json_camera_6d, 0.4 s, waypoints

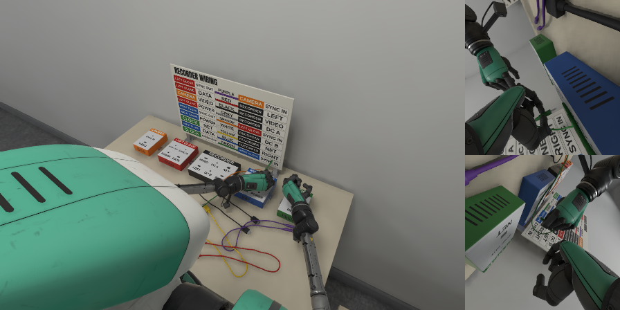R 259 96 998, 61 -51 61, -79 -42 44, 11, tips 18 29 106, 18 66 108, 6 44 74, -10 40 66, -21 39 60. L 140 77 1086, 49 -45 75, -87 -33 37, 0, tips 19 -35 106, 20 -54 108, 6 -45 62, -10 -43 56, -22 -42 51. Base. Camera 917, -1 -71 -70
{"right": {"position": [0.259, 0.096, 0.998], "rotation": [-0.040, 0.751, 0.659, -0.794, -0.424, 0.436], "gripper": 0.011, "thumb": [0.018, 0.029, 0.106], "index": [0.018, 0.066, 0.108], "middle": [0.006, 0.044, 0.074], "ring": [-0.010, 0.040, 0.066], "little": [-0.021, 0.039, 0.060]}, "left": {"position": [0.140, 0.077, 1.086], "rotation": [-0.082, 0.828, 0.555, -0.868, -0.333, 0.368], "gripper": 0.000, "thumb": [0.019, -0.035, 0.106], "index": [0.020, -0.054, 0.108], "middle": [0.006, -0.045, 0.062], "ring": [-0.010, -0.043, 0.056], "little": [-0.022, -0.042, 0.051]}, "base": [0.000, 0.000, 0.000]}

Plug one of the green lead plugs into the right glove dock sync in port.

{"right": {"position": [0.258, 0.096, 0.998], "rotation": [-0.040, 0.751, 0.659, -0.794, -0.425, 0.435], "gripper": 0.011, "thumb": [0.018, 0.028, 0.107], "index": [0.018, 0.066, 0.108], "middle": [0.006, 0.044, 0.074], "ring": [-0.010, 0.041, 0.066], "little": [-0.021, 0.039, 0.060]}, "left": {"position": [0.140, 0.090, 1.098], "rotation": [-0.101, 0.817, 0.568, -0.864, -0.355, 0.356], "gripper": 0.001, "thumb": [0.020, -0.040, 0.104], "index": [0.020, -0.048, 0.104], "middle": [0.006, -0.045, 0.062], "ring": [-0.010, -0.043, 0.056], "little": [-0.021, -0.041, 0.052]}, "base": [0.000, 0.000, 0.000]}
